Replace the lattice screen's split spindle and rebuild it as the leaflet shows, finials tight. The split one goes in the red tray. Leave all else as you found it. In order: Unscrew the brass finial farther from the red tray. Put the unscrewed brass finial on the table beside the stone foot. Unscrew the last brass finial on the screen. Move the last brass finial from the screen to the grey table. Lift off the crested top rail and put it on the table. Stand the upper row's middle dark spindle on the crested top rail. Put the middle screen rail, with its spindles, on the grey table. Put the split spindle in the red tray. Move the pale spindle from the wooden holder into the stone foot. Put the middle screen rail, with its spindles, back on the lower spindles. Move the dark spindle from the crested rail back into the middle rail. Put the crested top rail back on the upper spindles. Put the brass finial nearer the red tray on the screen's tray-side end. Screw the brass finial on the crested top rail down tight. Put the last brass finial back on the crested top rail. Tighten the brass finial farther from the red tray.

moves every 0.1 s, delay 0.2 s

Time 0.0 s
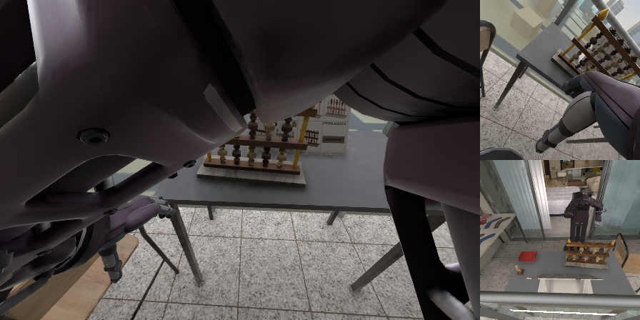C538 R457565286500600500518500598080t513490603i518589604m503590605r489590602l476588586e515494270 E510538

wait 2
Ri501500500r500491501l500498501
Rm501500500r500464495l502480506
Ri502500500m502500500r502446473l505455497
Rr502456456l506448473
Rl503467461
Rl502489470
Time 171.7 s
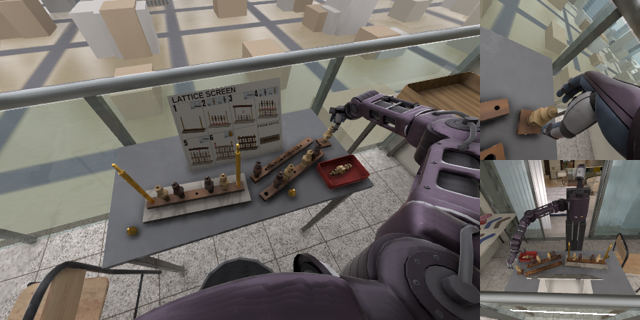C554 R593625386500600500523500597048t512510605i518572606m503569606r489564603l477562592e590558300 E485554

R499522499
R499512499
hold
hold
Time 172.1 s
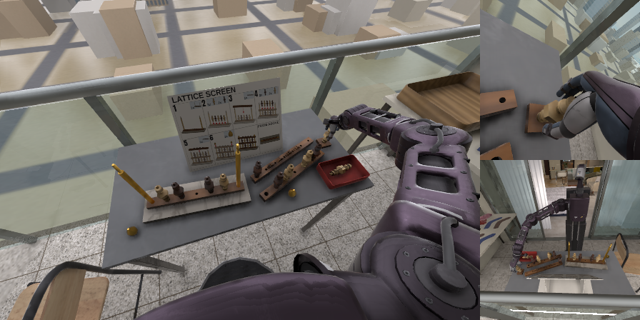C554 R593637386500600500524500597048t512510605i518572606m503569606r489564603l477562592e586564303 E485554

hold
Rt500511500i500488500m500488500
Rt500514500i500486500
hold
hold
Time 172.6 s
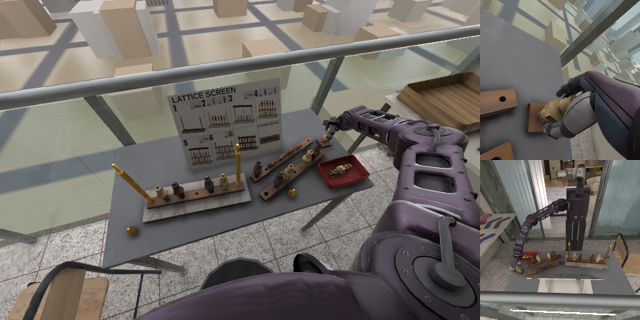C554 R593638386500600500524500597044t512511605i518570606m503567606r489564603l477562592e586565303 E485554

Rt500508498i499496499m501496498
Rt501511497i499493498m501495497
Rt501514496i499492498m501493497
Rt501517495i499490498m501492497
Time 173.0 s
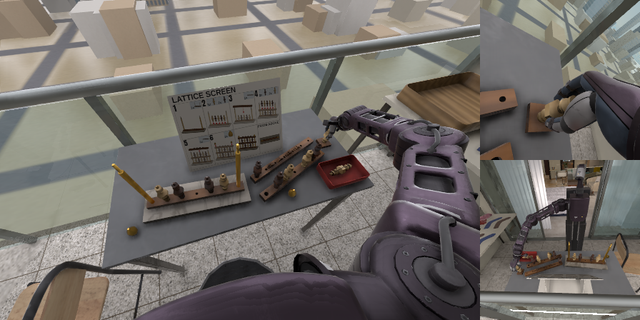C554 R593638386500600500524500597028t512519605i518560606m503560606r489564603l477562592e586565303 E485554

Rt501520494i500489497m501491497
Rt502522493i500488497m500490497
hold
hold
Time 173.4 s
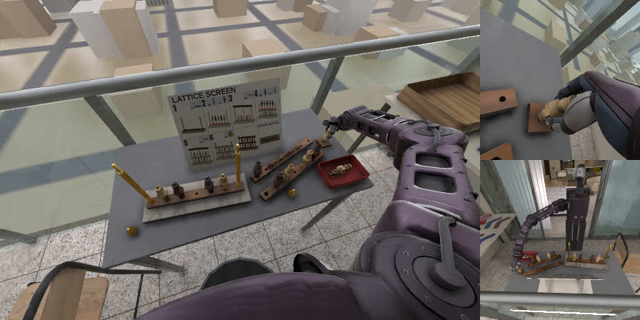C554 R593638386500600500524500597026t513520605i517559605m504559605r489564603l477562592e586565303 E485554

R497490498
R492480498
R479471497500499500500
R464467495
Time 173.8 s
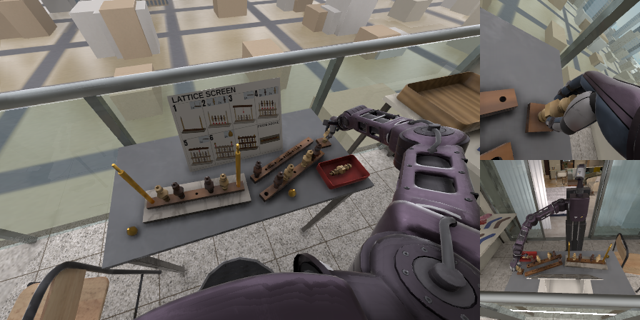C554 R593637386500600500524500597026t513520605i518559605m504559605r489564603l477562592e586564303 E485554

R453466491500497500500
R447468488500495500500e506485497
R444473483500493500500t500504500i500498500m500499500e504486498
R443479480499491501500t500506500i500497500m499498500
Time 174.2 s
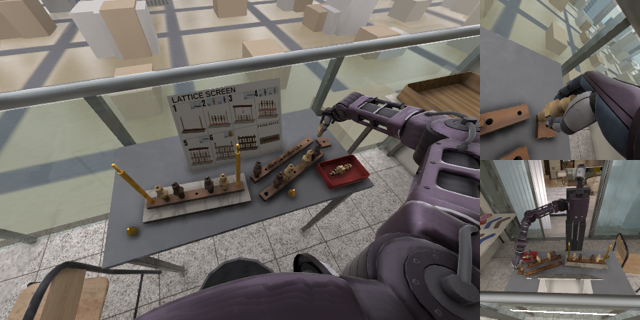C554 R580625385500600500521500598026t513521605i518559605m504559605r489564603l477562592e591557300 E485554

R442484477499489501500t500509500i500496500m499497500
R441486475499487500500t500513498i500493499m500495499
R441488473499486500500t500515497i500491498m500493499
R441490473499486501500t501517495i499490497m501492498
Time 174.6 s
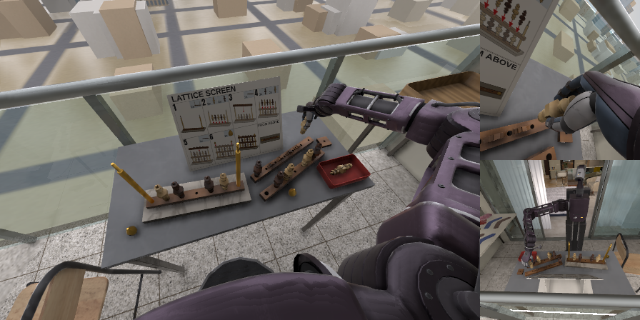C554 R557614377500600500509500600027t512520606i518560606m503560606r489564603l477562592e592552299 E485554

R442491473499487501500e487496513
R442491472500487500500e486495514
R442490473500487500500e482495517
R442490473499486500500
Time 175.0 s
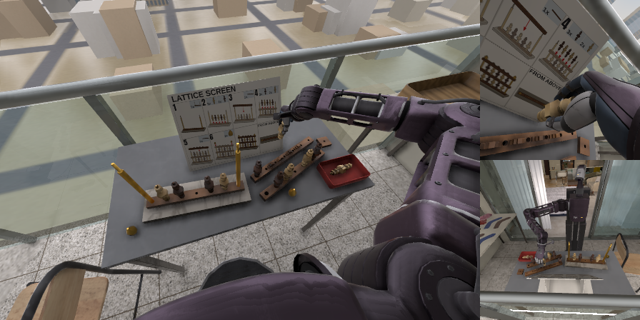C554 R535610367500600500492500600026t512520606i517559606m503559606r489564603l477562592e588551303 E485554

R443490474499486500500
R443490473500487500500
R442490472500487501500e466496521
R443491473499487500500e463495520
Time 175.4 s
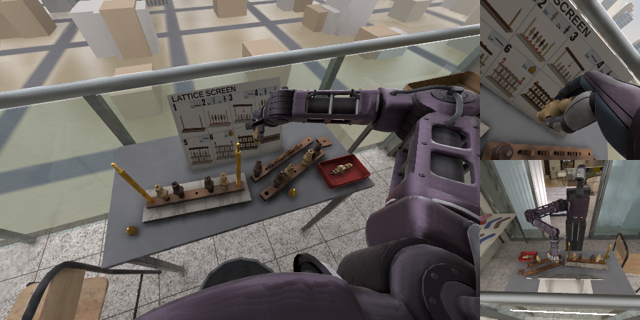C554 R509606355500600500471500596026t512520605i517559605m503559606r489564603l477562592e579550311 E485554

R443491473499487500500e460496519
R443493472500487500500e457498517
R443497470500486501500e455500514
R447504469500487501500e455503511
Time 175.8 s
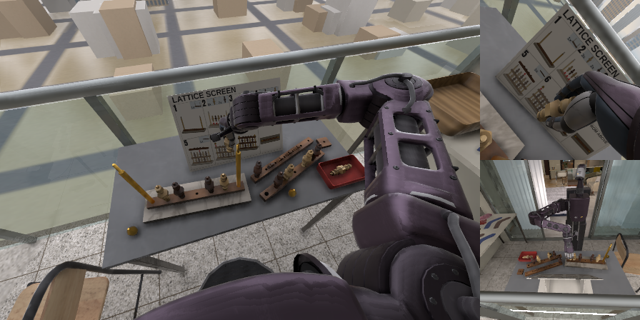C554 R485603344501600499453501588026t512520605i517559605m503559606r489564603l477562592e563549320 E485554

R454518467500489500500
R464531466500491500500
R478544469
R491549473500497501500e485534497
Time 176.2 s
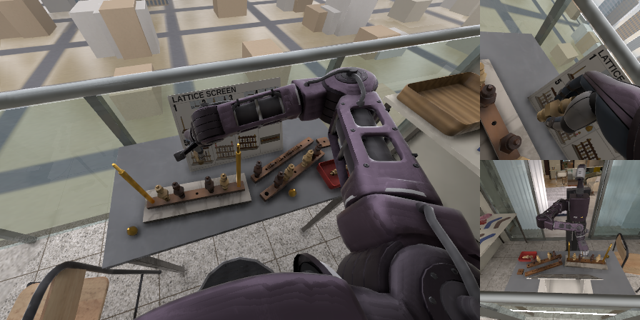C554 R463605331501600500438501578026t512520605i517559605m503559606r489564603l477562592e544550325 E485554

R498544480
R499532486
R500518493
R500506497
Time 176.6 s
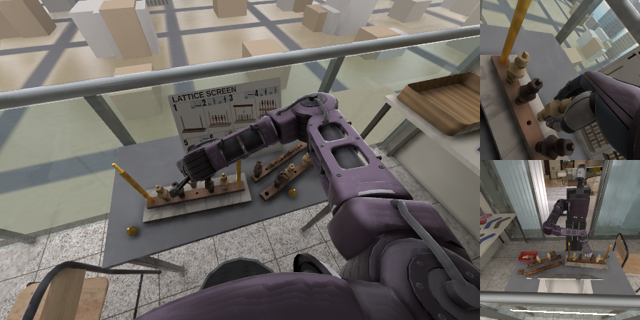C554 R457622321500600499433501575026t512520605i517559605m503559606r489564603l477562592e536563324 E485554

hold
hold
hold
hold
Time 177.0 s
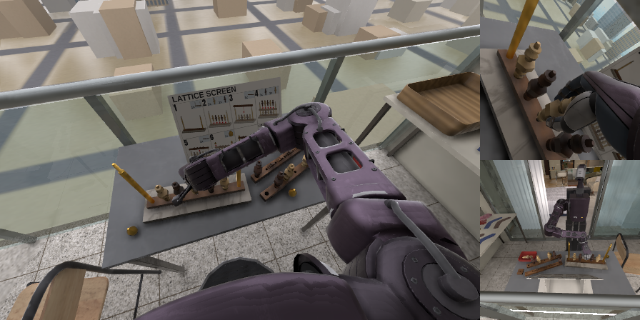C554 R457628318500600499433500575026t512520605i517559605m503559606r489564603l477562592e536567323 E485554

hold
R500500500
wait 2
R499499499
hold
R499500499501500499500
R499502499502500497500
R499503499502500497500
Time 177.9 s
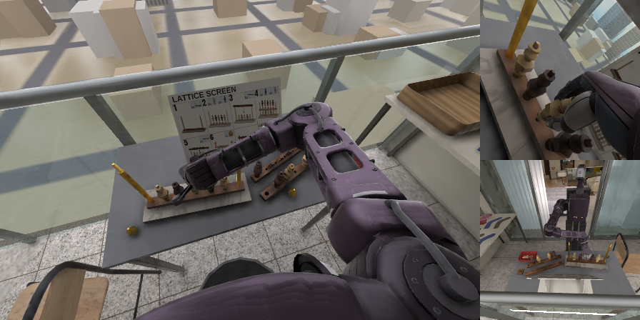C554 R457628319500600499433500575026t512520605i517559605m503559606r489564603l477562592e536567323 E485554

R498502499501500498500
R499502499
R500502499
R500503499
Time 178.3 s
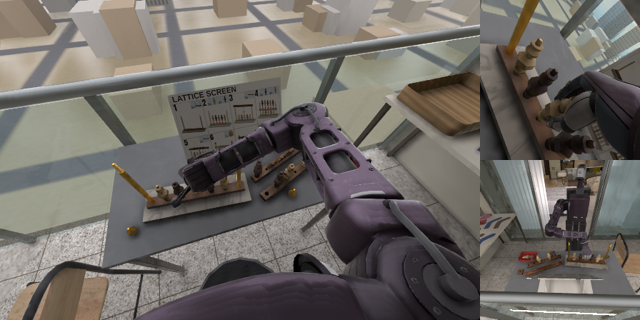C554 R457629319503600501433501575026t512520605i517559605m503559606r489564603l477562592e534567323 E485554

R499504499
R499503499
R499501499
hold
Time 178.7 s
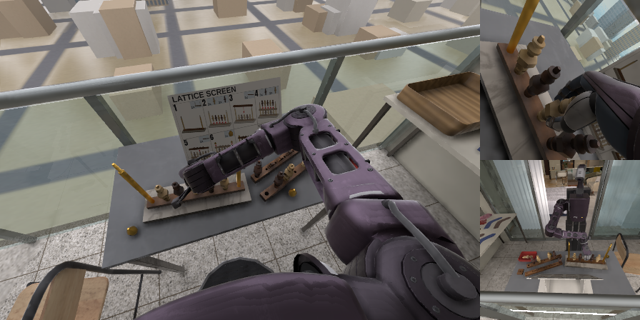C554 R457631319503600501434501575026t512520605i517559605m503559606r489564603l477562592e534568323 E485554

hold
R500503499
R500505499
R500504499
hold
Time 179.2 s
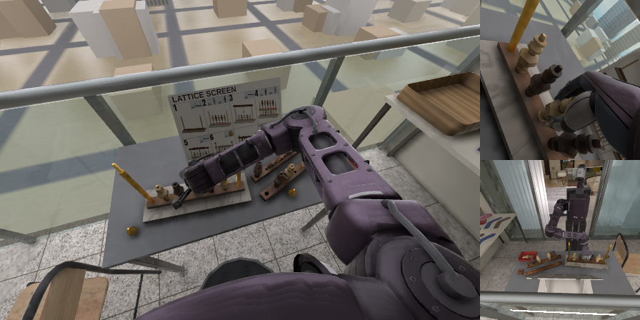C554 R457632319503600501433501575026t512520605i517559605m503559606r489564603l477562592e534569323 E485554

hold
Rt501493500i500506500m500506500
Rt502481498i500518499m500516499
Rt503480498i499521499m500517499
Rt501486499i500516499m500511499
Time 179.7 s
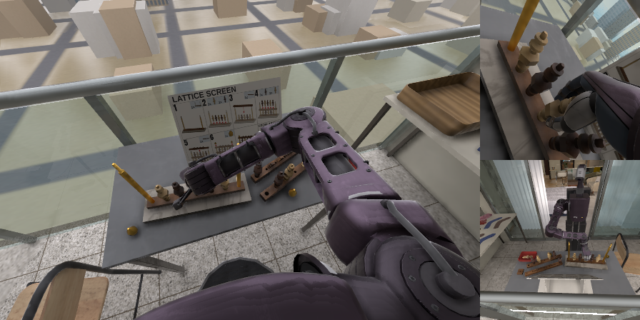C554 R457632319503600501434501575026t512520605i517559605m503559606r489564603l477562592e534570323 E485554

Rt499498500i500501500m500499500
Rt498506501i501494501m500494500
Rt499507501i501493501
Rt499506500
